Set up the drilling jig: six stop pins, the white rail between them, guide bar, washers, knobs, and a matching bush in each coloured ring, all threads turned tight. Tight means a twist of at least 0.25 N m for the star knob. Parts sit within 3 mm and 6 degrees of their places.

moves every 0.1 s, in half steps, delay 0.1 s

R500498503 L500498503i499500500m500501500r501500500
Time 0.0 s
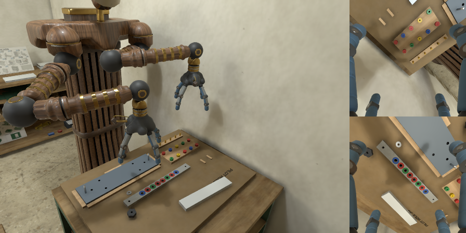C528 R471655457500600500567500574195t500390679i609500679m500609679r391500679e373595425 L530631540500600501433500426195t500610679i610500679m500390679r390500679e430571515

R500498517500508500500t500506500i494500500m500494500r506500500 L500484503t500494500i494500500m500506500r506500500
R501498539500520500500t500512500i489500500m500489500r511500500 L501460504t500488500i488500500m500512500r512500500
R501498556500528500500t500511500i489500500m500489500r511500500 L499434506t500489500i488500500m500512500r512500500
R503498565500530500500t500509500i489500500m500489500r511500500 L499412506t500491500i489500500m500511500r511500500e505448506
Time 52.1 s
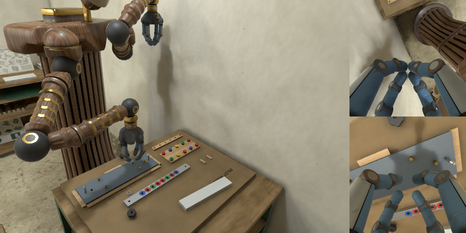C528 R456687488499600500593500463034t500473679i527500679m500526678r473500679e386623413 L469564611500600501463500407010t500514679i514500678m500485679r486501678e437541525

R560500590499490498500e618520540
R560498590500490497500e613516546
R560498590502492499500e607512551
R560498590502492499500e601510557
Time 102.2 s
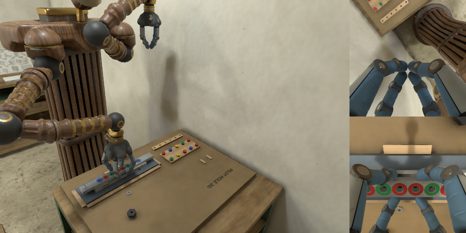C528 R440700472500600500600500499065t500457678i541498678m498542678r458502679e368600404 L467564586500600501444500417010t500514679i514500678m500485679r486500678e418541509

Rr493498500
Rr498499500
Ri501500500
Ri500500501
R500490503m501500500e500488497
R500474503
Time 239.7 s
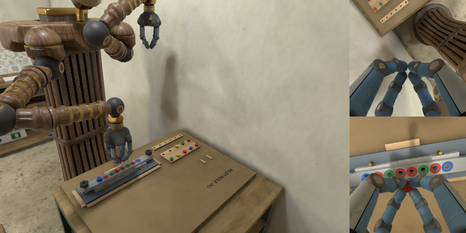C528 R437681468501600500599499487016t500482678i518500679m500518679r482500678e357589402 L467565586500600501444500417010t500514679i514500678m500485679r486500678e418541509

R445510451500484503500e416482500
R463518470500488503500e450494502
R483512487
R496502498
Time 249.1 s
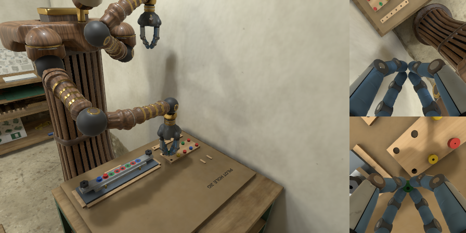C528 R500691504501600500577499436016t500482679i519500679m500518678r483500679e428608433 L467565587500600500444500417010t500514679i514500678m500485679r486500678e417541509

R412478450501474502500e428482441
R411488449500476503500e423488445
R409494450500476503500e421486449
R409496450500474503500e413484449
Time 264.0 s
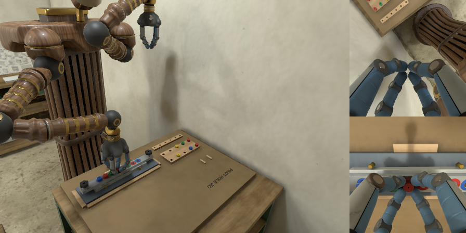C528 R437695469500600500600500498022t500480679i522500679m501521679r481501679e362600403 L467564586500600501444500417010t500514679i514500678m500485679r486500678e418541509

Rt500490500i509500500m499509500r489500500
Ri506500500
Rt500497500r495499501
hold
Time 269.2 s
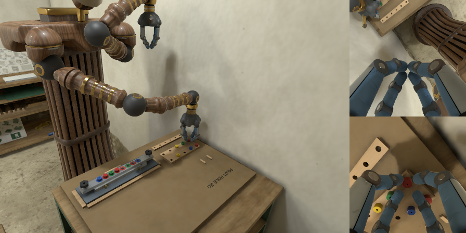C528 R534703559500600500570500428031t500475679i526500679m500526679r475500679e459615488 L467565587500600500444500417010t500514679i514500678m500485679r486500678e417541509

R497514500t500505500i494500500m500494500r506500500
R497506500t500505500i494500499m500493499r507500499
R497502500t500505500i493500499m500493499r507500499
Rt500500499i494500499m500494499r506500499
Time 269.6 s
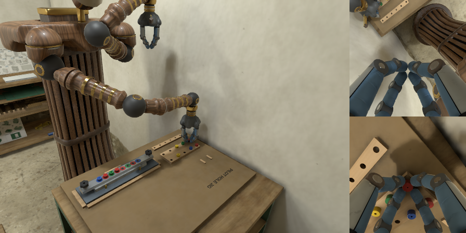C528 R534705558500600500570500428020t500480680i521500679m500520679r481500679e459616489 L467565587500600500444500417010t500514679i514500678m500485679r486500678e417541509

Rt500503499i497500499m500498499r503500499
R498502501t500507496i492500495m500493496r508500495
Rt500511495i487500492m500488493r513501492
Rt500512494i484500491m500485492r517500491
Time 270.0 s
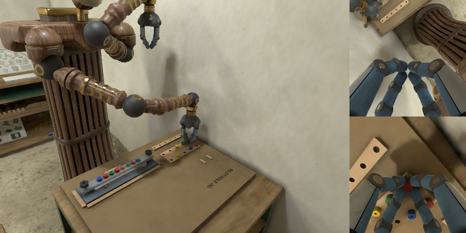C528 R534705558500600500570500428018t500481679i519500679m500518679r482500679e459616489 L467565587500600501444500417010t500514679i514500678m500485679r486500678e417541509

Rm500486492r516500491
R497496500
R497484500e504488499
R497466500e506480495
R497448500500496500500e507474492
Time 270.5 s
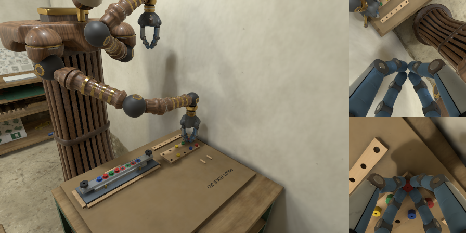C528 R534703559500600500570500428016t500481679i519501679m500517679r483500679e459614488 L468565587500600500444500417010t500514679i514500678m500485679r486500678e417541509

R496436498500492500500e506470488
R483426487500488500500e500468470
R466422470501484502500e493466446
R447440452501484502500e480478425
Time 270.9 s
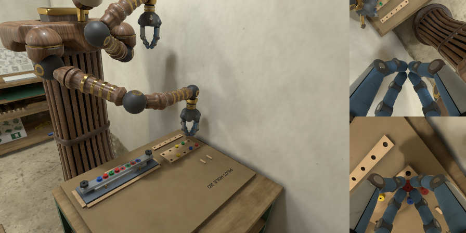C528 R532691557501600500574499432016t500481679i519501679m500517679r483500679e459608483 L468565587500600500444500417010t500514679i514500678m500485679r486500678e417541509

R432462438498484501500e469490414
R423480432498482501500i484498491m501486492r515499492e461496409
R422492431500482503500e455500411
R423496432500484503500e449508416
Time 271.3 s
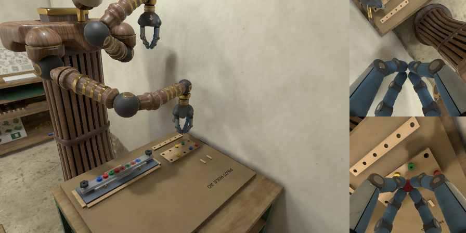C528 R517681543501600500583499444016t500481679i519500679m500517678r483500679e450605459 L467565587500600500444500417010t500514679i514500678m500485679r486500678e417541509

R423500432500484503500e447506420
R423502432500484503500e443502422
R424500429500484503500e440500425
R424500429500482503500e435502428
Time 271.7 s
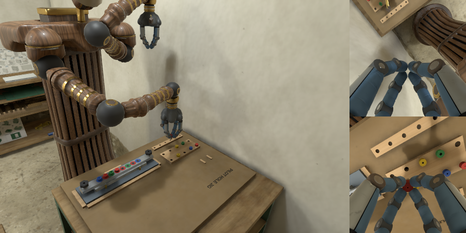C528 R500681527501600500589499455016t500481679i519500679m500517678r483500679e437605441 L467564586500600500444500417010t500514679i514500678m500485679r486500678e417541509

R423500432500482503500e433498432
R423500432500484503500e429494433
R423500432500484503500e424496437
R424500434500484503500e418496439
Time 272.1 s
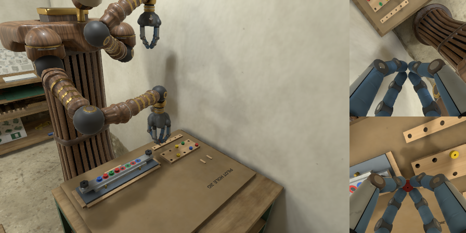C528 R485681514501600500594499466016t500481679i519500679m500517678r483500679e425605429 L467565586500600500444500417010t500514679i514500678m500485679r486500678e417541509

R424500434500484503500e417492444
R425500431498484501500e415486448
R423500432498482501500e410484452
R424500434500482503500e405484455
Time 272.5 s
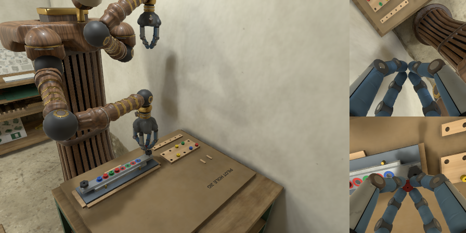C528 R469681498501600500598499478016t500481679i519500679m500517678r483500679e405603416 L467565586500600501444500417010t500514679i514500678m500485679r486500678e417541509

R426500435500484503500e402484460
R427500434498484501500e398484465
R432504438498486501500e399482470
R447512455500488503500
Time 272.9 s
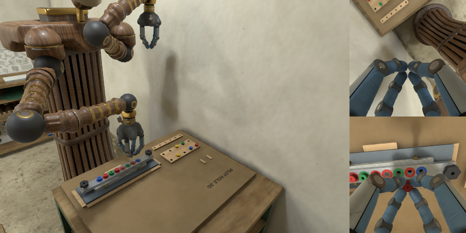C528 R452681483501600500600499491016t500481679i519500679m500517678r483500679e382599406 L467564586500600501444500417010t500514679i514500678m500485679r486500678e417541509

R464518472500490503500m500487493r515498492
R483512487
hold
hold
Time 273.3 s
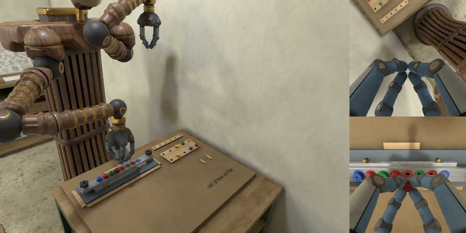C528 R443684475500600501600500499016t500481679i519500679m500517678r483500679e369598404 L467564586500600501444500417010t500514679i514500678m500485679r486500678e418540509

R500498503
hold
hold
R499498506
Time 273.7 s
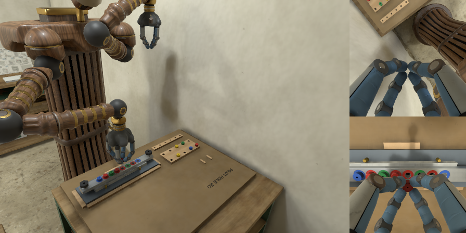C528 R443684475500600500600500498016t500481679i519500679m500517678r483500679e370598404 L467564586500600501444500417010t500514679i514500678m500485679r486500678e418541509

hold
hold
hold
hold
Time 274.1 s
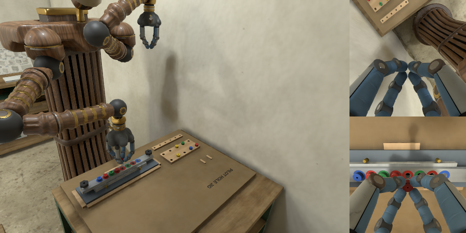C528 R443684475500600500600500498016t500481679i519500679m500517678r483500679e370598404 L467564586500600501444500417010t500514679i514500678m500485679r486500678e418541509

R500506503
R501512502
R501516502
R500518503
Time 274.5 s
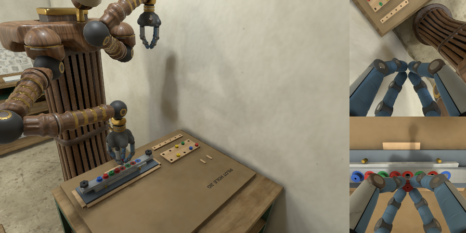C528 R443686475500600500600500498016t500481679i519500679m500517678r483500679e370599404 L467564586500600501444500417010t500514679i514500678m500485679r486500678e418541509

R500520503
R498520501
R498516501
R500514503
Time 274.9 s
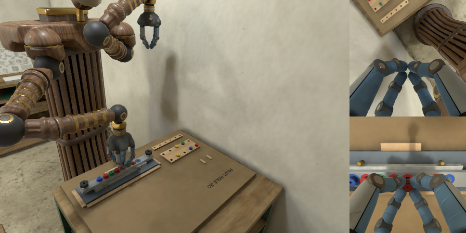C528 R443691475500600500600500498016t500481679i519500679m500517678r483500679e370602404 L467564586500600501444500417010t500514679i514500678m500485679r486500678e418541509

R500518503
R498520504
R498512504e500502500
hold
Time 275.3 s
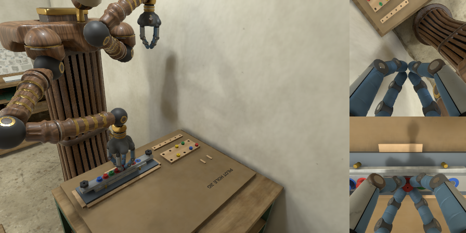C528 R443695475500600500600500498016t500481679i519500679m500517678r483500679e370604405 L467564586500600501444500417010t500514679i514500678m500485679r486500678e418541509

hold
hold
Rt500512494i484497492m502488494
R500500503t500506497i492499496m501494497r508499496
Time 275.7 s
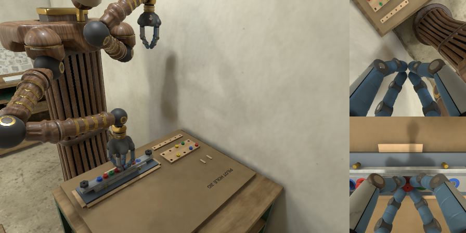C528 R443695475500600500600500498016t500481679i519500679m500517678r483500679e370604405 L467564586500600501444500417010t500514679i514500678m500485679r486500678e418541509

Rt500499500i499500500m499500500r501500500
Ri501500500m499501500r499500500
Rt500498500i501500500m500501500r498500500
Rt500498499i502500499m500502499r498500499
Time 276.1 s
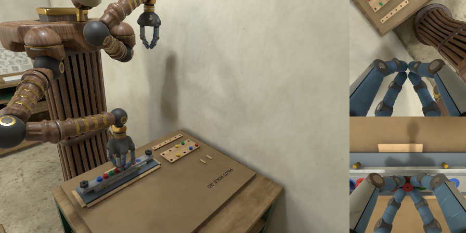C528 R443695475500600500600500498020t500480680i521500680m500519679r481500680e370604405 L467564586500600501444500417010t500514679i514500678m500485679r486500678e418541509

Rt500497499i503500499m500502499r497500499
R500498503t500492500i509500500m500509500r490500500
Rt500492500i509500500m500510500r489500500
Rr492500500
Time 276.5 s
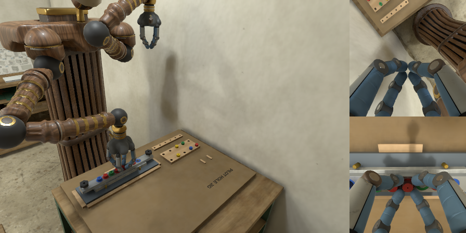C528 R443696475500600500600500498030t500474679i526500679m500524678r475500679e370604405 L467564586500600501444500417010t500514679i514500678m500485679r486500678e418541509

Ri503500500m500504501
hold
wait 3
R500490503
R500474503
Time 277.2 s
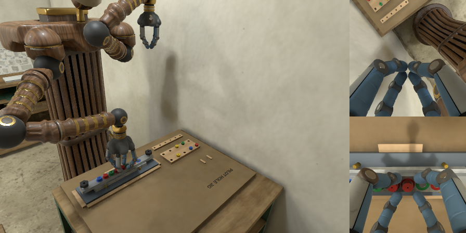C528 R443695475500600500600500498040t500470679i530500679m500530679r470500679e370604405 L467564586500600501444500417010t500514679i514500678m500485679r486500678e418541509

R506460508500502500500
R517454520500506500500
R536464538500512500500
R561480560500516500500e590510521
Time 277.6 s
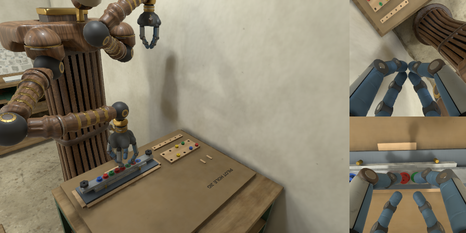C528 R448686479500600500600500493040t500470679i530500679m500530679r470500679e376602405 L467564586500600501444500417010t500514679i514500678m500485679r486500678e418541509

R576490573498518501500e612516532
R581496577500520500500e612522542
R578500577499520498500e603524546
R575498576499520498500e595522549
